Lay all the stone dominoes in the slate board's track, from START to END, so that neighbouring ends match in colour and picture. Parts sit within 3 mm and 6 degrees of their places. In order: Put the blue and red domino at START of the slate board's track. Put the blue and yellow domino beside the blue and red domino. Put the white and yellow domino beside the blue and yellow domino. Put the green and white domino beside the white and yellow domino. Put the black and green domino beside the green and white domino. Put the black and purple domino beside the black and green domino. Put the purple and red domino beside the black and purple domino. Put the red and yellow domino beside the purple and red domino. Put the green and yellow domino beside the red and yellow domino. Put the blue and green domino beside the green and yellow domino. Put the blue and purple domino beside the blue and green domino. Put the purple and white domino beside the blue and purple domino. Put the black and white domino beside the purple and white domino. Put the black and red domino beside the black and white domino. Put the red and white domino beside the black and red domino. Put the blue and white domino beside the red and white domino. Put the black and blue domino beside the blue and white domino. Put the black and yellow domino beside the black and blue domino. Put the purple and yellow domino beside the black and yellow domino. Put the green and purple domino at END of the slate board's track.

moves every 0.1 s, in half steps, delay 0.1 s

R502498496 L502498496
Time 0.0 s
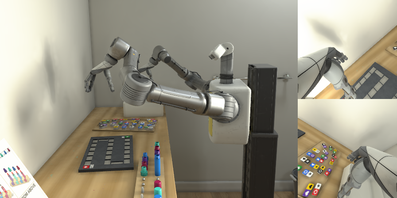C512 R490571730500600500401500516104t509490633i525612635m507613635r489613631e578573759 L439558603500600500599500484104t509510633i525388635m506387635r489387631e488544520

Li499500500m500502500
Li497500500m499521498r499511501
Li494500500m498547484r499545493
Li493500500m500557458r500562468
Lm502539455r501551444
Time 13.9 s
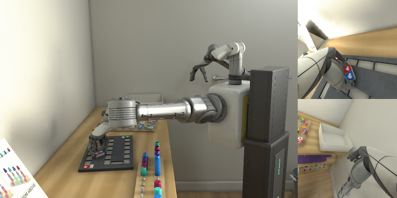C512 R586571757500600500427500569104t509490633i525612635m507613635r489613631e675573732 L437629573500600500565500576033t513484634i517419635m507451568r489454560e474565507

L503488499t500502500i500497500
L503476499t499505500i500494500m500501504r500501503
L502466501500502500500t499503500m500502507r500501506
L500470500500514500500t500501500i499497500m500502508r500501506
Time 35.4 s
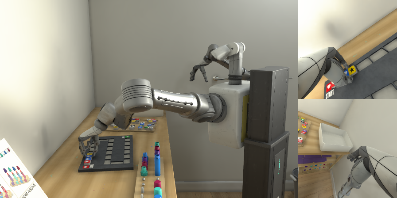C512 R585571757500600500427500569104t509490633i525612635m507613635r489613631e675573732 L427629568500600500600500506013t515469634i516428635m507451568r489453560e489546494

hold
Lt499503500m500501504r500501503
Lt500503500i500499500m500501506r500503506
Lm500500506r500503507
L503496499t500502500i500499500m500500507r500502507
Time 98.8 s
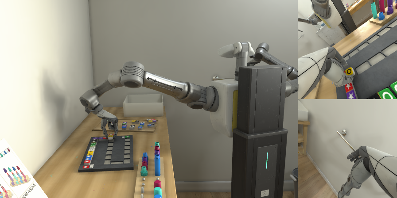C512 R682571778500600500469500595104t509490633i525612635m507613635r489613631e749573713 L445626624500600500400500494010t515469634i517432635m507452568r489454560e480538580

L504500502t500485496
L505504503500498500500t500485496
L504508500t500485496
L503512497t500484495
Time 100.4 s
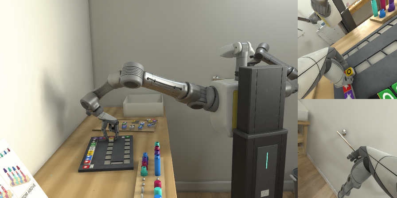C512 R682571778500600500469500595104t509490633i525612635m507613635r489613631e749573713 L446629624500600500400500493014t515471634i517430635m507452568r489454560e480539581

Lt499504500i500495500m500500501r500500501
Lm500501506r500502505
Lt500502500r500501506
Li499498500m500500507r500501506
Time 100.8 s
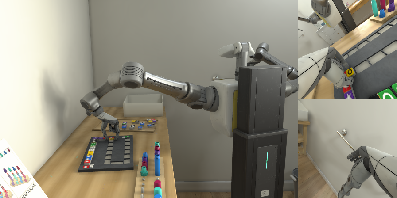C512 R682571778500600500469500595104t509490633i525612635m507613635r489613631e749573713 L446629624500600500400500493019t514474634i517426635m507453572r489455563e480539581

Lm500500506r500501505
Lm500500505r500501504
L501494498r500501503
L501490498m500500502
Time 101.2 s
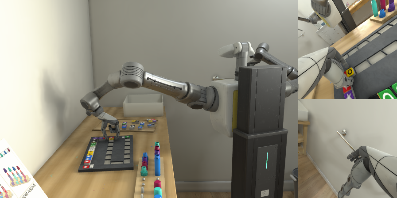C512 R682571778500600500469500595104t509490633i525612635m507613635r489613631e749573713 L446629624500600500400500493020t514474634i516424635m507453579r489456570e480539581

L502484501
L502476501
L499468511500494500500
L495466531500486500500
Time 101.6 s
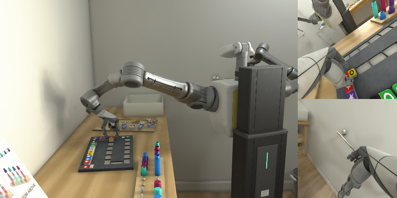C512 R682571778500600500469500595104t509490633i525612635m507613635r489613631e749573713 L445625625500600500400500492020t514474634i516424635m507453580r489457571e480538580

L488474560500474500500
L482486586500464500500
L478494606500454500500
L474496618502450501500
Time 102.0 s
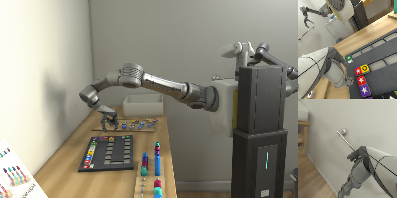C512 R682571778500600500469500595104t509490633i525612635m507613635r489613631e749573713 L442621639500600499404500472020t514474634i516424635m507453580r489457571e478540583

L474498623502448501500
L474498624502446501500
L474498624502446501500
L473498626504446502500
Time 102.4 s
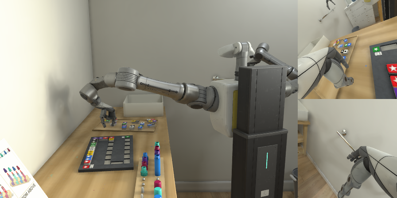C512 R682571778500600500469500595104t509490633i525612635m507613635r489613631e749573713 L436621664501600499421500439020t514474634i516424635m507453580r489457571e473545593

L473498626503446503500
L474498624501444503500
L474498624501444503500e487516562
L473500626503446503500e488516569
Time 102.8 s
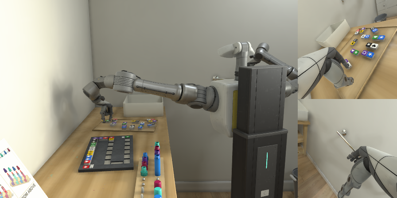C512 R682571778500600500469500595104t509490633i525612635m507613635r489613631e749573713 L431621690501600499450499414020t514474634i516424635m507453580r489457571e469550604

L475500621503450503500e492514569
L479506603503456503500
L483508580503464503500
L488512556503474503500
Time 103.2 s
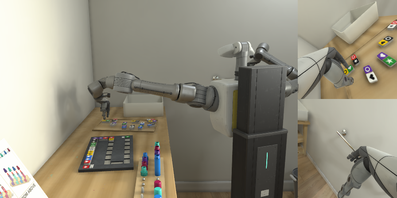C512 R682571779500600500469500595104t509490633i525612635m507613635r489613631e749573713 L425622713501600499481499402020t514474634i516424635m507453580r489457571e467553619

L494510532503484503500
L499506513
L499500502
hold
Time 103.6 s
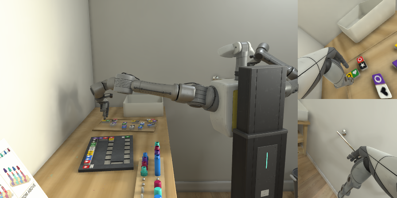C512 R682571778500600500469500595104t509490633i525612635m507613635r489613631e750573713 L424624720500600500491500400020t514474634i516424635m507453580r489457571e467555624

L501498498500500500500
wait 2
L502508496
L502520496
L502526496
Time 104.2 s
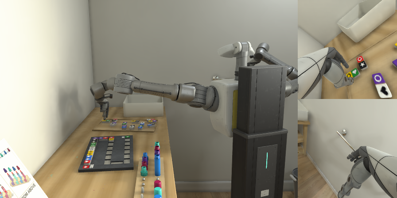C512 R683571778500600500469500595104t509490633i525612635m507613635r489613631e750573713 L424624719500600500491500400020t514474634i516424635m507453580r489457571e467555624

L501524498
L503518499
L503512499
hold
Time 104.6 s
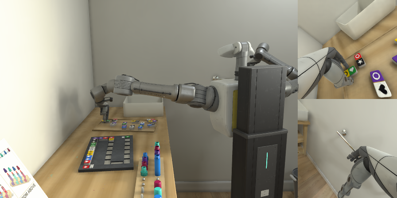C512 R682571778500600500469500595104t509490633i525612635m507613635r489613631e750573713 L424630719500600500491500400020t514474634i516424635m507453580r489457571e466557624

hold
hold
Lt501496500i500503500
Lt501495500i500505500
Lt501495500i500505500
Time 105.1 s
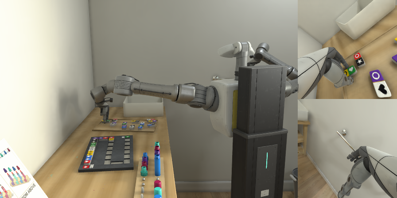C512 R682571778500600500469500595104t509490633i525612635m507613635r489613631e750573713 L424631719500600500491500400017t515472634i516425635m507453580r489457571e466558624

Lt501496500i500505500
Lt501496500i500505500
Lt500499500i500502500
Lt501494498i501507498m500500499r500500499
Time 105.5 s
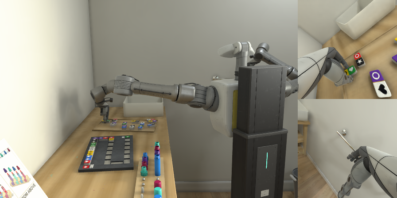C512 R682571778500600500469500595104t509490633i525612635m507613635r489613631e750573713 L424631719500600500491500400011t515469635i516429636m507453580r489457571e466558624

Lt501488496i502512496m500500496r500500497
Lt501484495i502515495
Lt501485496m500500497r500500497
L503494499t501484496m500500497r500500497
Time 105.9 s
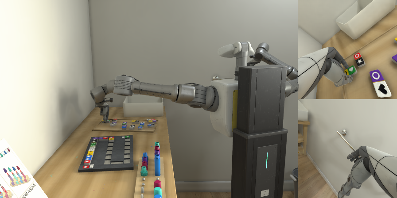C512 R682571778500600500469500595104t509490633i525612635m507613635r489613631e750573713 L424631719500600500491500400010t516468634i517431635m507453576r489457568e466558624

L503488499t501484496m500500497r500500497
L501476498t501484496m500500497r500500497
L501464498t501485496i502515496m500500497r500499497
L504456486500504500500t501485495m500500497r500499497
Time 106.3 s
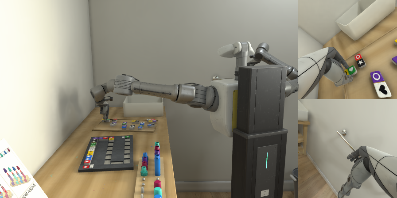C512 R682571778500600500469500595104t509490633i525612635m507613635r489613631e750573713 L424628719500600500491500400009t516468634i517431635m507453573r489456564e466557624

L509454467500512500500t501485495m500500497
L514462436500522500500t501485495m500499497r500499498
L519478412500532500500t501485496
L521490393500540500500t501485496r500498499
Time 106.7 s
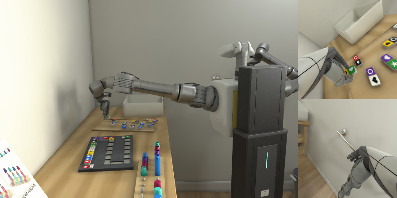C512 R682571778500600500469500595104t509490633i525612635m507613635r489613631e750573713 L426620711500600500480500402010t516467634i516431636m507452569r489455561e467553618

L524496381499546497500t501485496m500499499
L527498374499548497500t501485496
L527498374499548497500t501485496
L528498372498548499500t501485496
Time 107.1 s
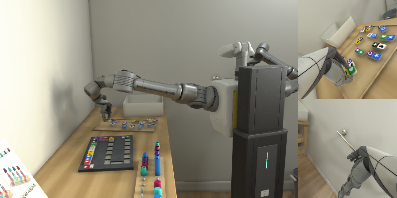C512 R682571778500600500469500595104t509490633i525612635m507613635r489613631e749573713 L431620686499600501451500413010t516467634i516431636m507451568r489453560e469549603

L528498372498550499500t501485495
L525498373499550497500t501485495
L527498374499548497500t501485496
L527498374498548499500t501485496e521484455
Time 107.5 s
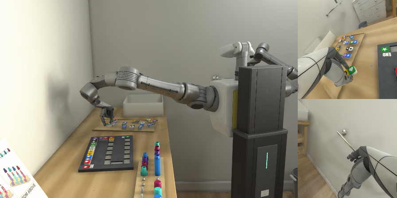C512 R682571778500600500469500595104t509490633i525612635m507613635r489613631e749573713 L436620661499600501424500435010t516467634i516431636m507451567r489453560e474544592

L526498371496548498500t501485496e523486455
L527500374497548497500t501485496
L528502372496548498500t501485496
L527506380498546499500t500485496
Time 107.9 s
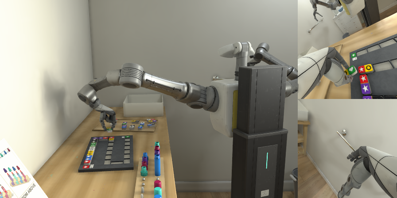C512 R682571778500600500469500595104t509490633i525612635m507613635r489613631e749573713 L441620635500600501407500464010t516468634i516431636m507451567r489453560e479539582

L522512394498540499500t500485496
L519520416498532499500t500485496
L512526440498522499500t500485496
L508522464498514499500t500485495
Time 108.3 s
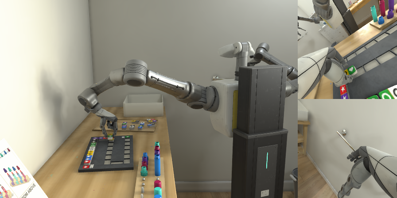C512 R683571778500600500469500595104t509490633i525612635m507613635r489613631e749573713 L445623615500600501401500489010t516468634i516431636m507451567r489453560e484536575

L503510484t500485495
Lt500485496
Lt500485496i503515495
L503498499t500485496
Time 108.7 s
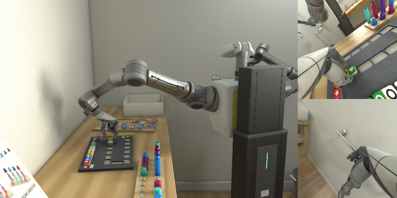C512 R682571778500600500469500595104t509490633i525612635m507613635r489613631e749573713 L446625612500600500400500493010t516468634i516431636m507451567r489453560e484536575

L503502499498502499500t500485496
L503510499t500485495
L503514499500502500500t500485495
L503514499t500484495
